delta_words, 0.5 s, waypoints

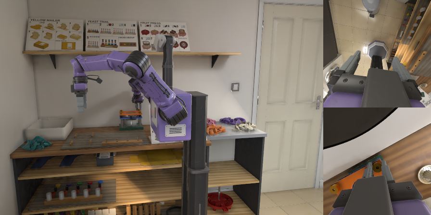R -211 402 2208, 6 94 34, 99 -1 -14, 26. L -390 209 1175, 0 100 0, -18 0 98, 94. Base. Camera 1417, 0 17 98, 100 0 0

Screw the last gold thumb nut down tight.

R up 1 cw 23 close 6 L near 1 B500500500
